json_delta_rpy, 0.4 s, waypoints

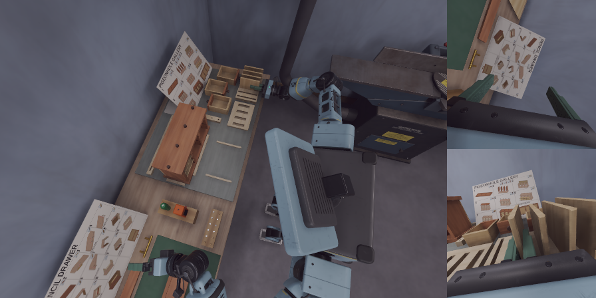R 446 -674 79, 100 0 1, 0 -100 0, 7. L 598 382 342, 84 28 -46, 44 15 89, 110. Base. Camera 338 213 1182, 13 -36 -92, -96 -28 -3

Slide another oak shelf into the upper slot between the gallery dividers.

{"right": {"position": {"x": 2.4, "y": 18.9, "z": 49.8}, "rotation": {"roll": 3.6, "pitch": -0.1, "yaw": 0.4}, "grip": 0.00}, "left": {"position": {"x": -0.3, "y": 0.3, "z": 0.2}}, "base": {"forward": -0.1, "left": -0.1, "turn_left": 0.0}}
